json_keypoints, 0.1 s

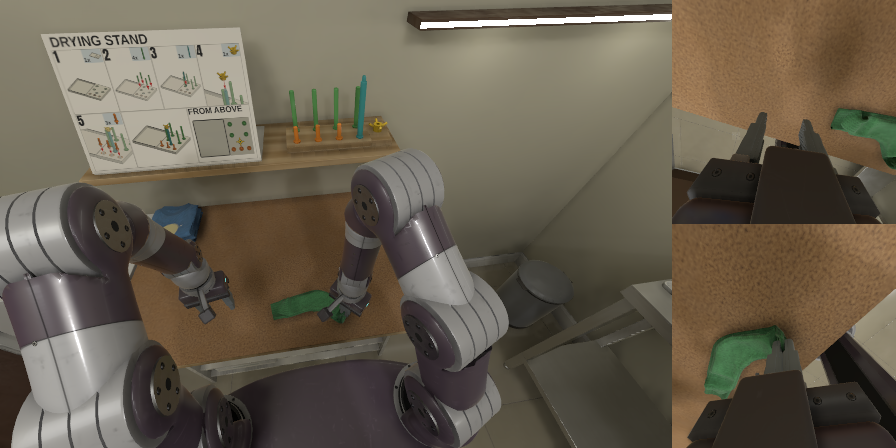R 307 -85 841, 5 5 -100, -68 -73 -7, 5. L 341 245 898, 1 0 -100, 18 -98 0, 47. Base. Camera 19 -11 1538, 66 -10 -75, -15 -99 0
{"right": {"points": [300.9, -90.6, 960.9, 315.8, -76.2, 842.0, 299.0, -94.0, 840.3]}, "left": {"points": [340.4, 245.7, 1017.6, 347.3, 212.2, 897.7, 334.9, 278.5, 897.5]}, "base": [0.0, 0.0, 0.000]}

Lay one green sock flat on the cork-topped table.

{"right": {"points": [306.5, -84.2, 965.3, 319.4, -71.0, 846.0, 301.4, -90.0, 844.8]}, "left": {"points": [341.2, 246.2, 1017.1, 348.0, 212.6, 897.2, 335.6, 278.9, 896.9]}, "base": [0.0, -0.2, 0.000]}
